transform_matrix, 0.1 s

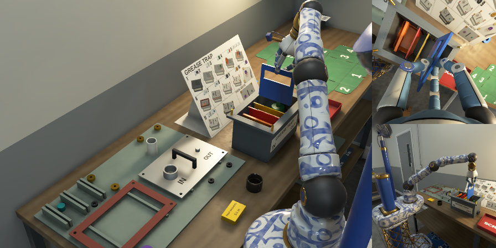R 444 -496 297, 31 6 -95, 4 -100 -5, 1, tips 0 -10 146, 5 5 146, -6 5 144. Base. Camera -133 813 1057, 50 -64 -59, -79 -61 -1
matrix: 0.950 0.036 0.311 0.444 0.018 -0.998 0.060 -0.496 0.313 -0.051 -0.948 0.297; gripper: 0.001; thumb: 0.000 -0.010 0.146; index: 0.005 0.005 0.146; middle: -0.006 0.005 0.144
base: 0.000 0.000 0.000

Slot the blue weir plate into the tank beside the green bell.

matrix: 0.950 0.035 0.312 0.444 0.018 -0.998 0.059 -0.496 0.313 -0.051 -0.948 0.292; gripper: 0.003; thumb: 0.000 0.006 0.137; index: -0.012 -0.007 0.133; middle: 0.009 -0.005 0.133
